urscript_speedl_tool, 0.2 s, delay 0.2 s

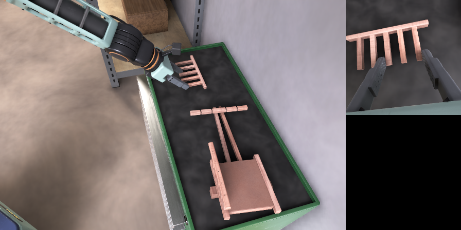R 30 562 550, 66 73 17, 25 0 -97, 58. Camera 584, 0 81 59, 100 1 0

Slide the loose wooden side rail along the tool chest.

speedl(in_tool([-0.102, 0.072, -0.081, 0.04, 0.00, -0.03]), a=5)
rq_move(96)
